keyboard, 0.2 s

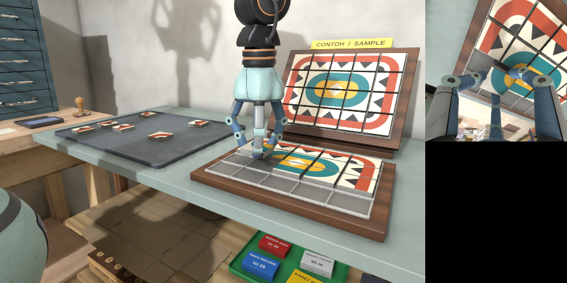R 83 171 491, 1 100 1, 81 0 -58, 47, tips 0 -27 145, 30 17 146, -30 16 146. Base. Camera 229, 0 31 95, 100 1 0

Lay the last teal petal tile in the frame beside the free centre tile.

> d3 f4 s13 x14 thumb 0 -1 1 index 1 1 1 middle 0 2 1
